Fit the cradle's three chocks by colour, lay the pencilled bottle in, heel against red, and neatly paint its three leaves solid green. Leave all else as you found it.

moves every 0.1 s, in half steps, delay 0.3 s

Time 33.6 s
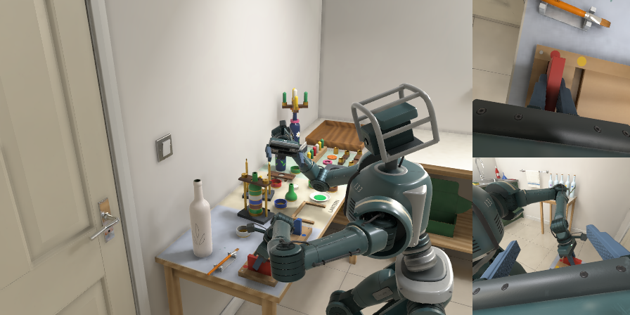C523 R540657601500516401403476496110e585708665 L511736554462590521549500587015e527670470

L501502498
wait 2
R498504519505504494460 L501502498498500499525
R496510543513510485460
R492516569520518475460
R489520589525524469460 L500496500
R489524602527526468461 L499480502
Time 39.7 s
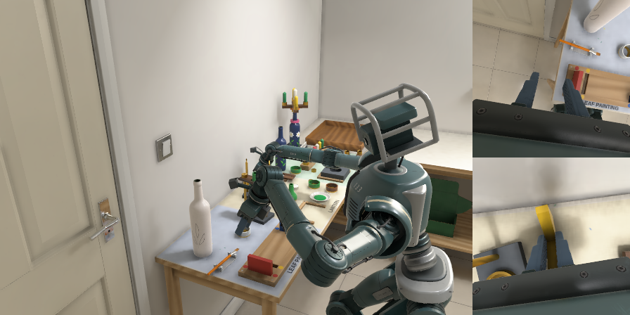C523 R511737734452586520538500592015e600690683 L499681526463591520549501587040e546656448

R495400468
R494400466
R494398466
R494398464
R493400461
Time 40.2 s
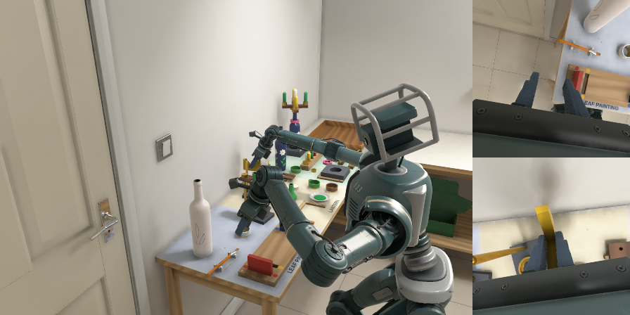C523 R510713728452586520538500592015e602682685 L499681526463591520549501587040e546656448

R495406449
R498416439
R501434423500502500500
R503452409
R506476401
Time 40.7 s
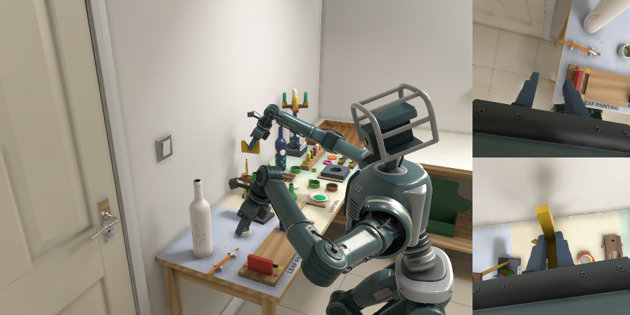C523 R508685717452586519538500593015e598671684 L499681526463591520549501587040e546656448

R507494397500500500500
R508508395
R510514394
R510516394
R510516394
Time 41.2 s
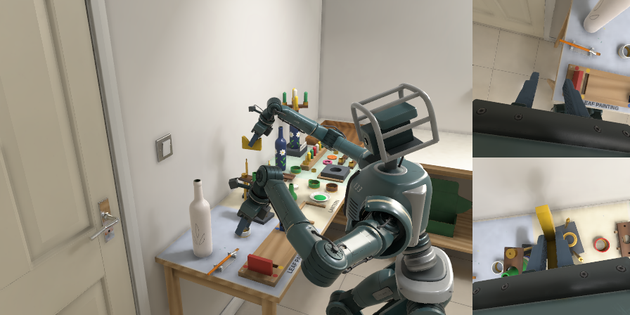C523 R510674691452586520539500592015e598669684 L499681526463591520549501587040e546656448

R511514392500502500500
R510514394e470496483
R510512394e474476484
R510512394e474460481
R510512394e469458475
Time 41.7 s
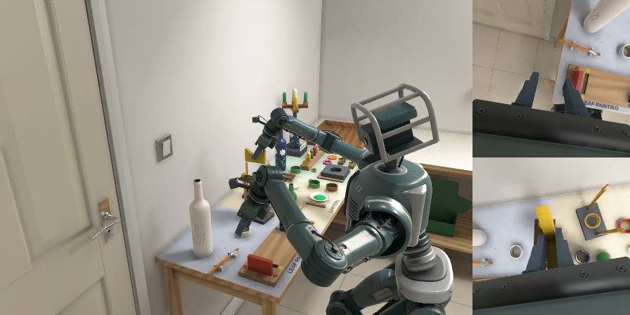C523 R513678662453586521539499592015e594671682 L499681526463591520549501587040e546656448

R508512395499500502500e464458468
R508512395e461460463
R510512394e457456454
R511512392e454460446
R511512395e456456437
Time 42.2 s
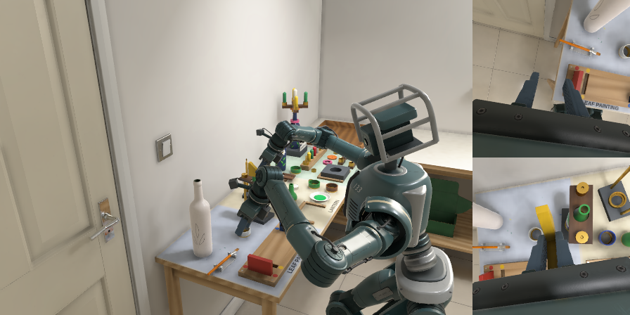C523 R516682632453586521540500592015e585662675 L499681526463591520549501587040e546656448

R510514397e455464432
R508512395e453476425
R511512392497502500500e459466417
R511512392e465468414
R510514397500500500500e466484410
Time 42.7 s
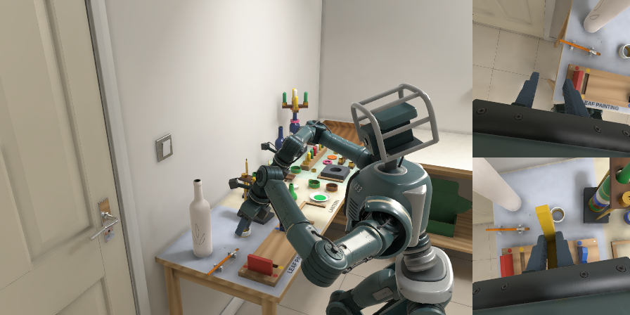C523 R519686603453586521540500592015e573650659 L499681525463591520549501587040e546656448

R509520398500500500500
R506536404
R506554414500502500500
R499578445499504502500
R493596474497506500500
